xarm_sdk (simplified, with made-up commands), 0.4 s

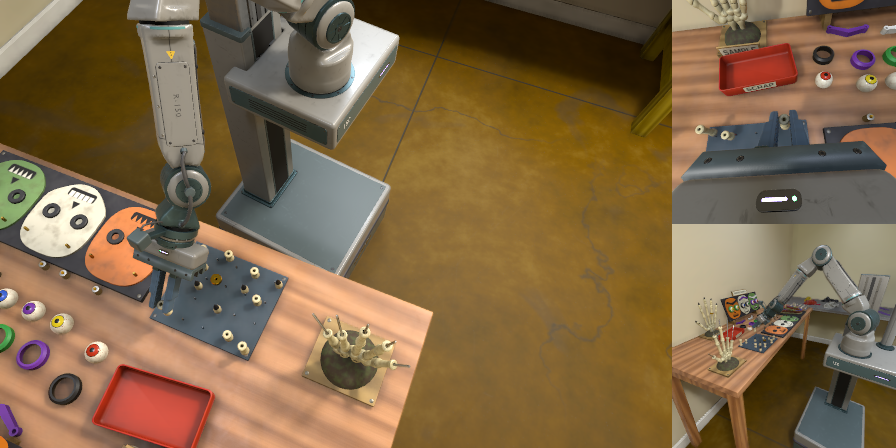R 102 -631 83, 9 -70 -70, -99 -12 -1, 15. Base. Camera 474 -728 871, -20 43 -88, 88 48 3
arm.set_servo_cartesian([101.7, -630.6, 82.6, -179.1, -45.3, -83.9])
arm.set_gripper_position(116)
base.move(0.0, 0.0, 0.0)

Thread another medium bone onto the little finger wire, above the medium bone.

arm.set_servo_cartesian([171.6, -595.3, 138.1, -171.2, -45.0, -89.5])
arm.set_gripper_position(0)
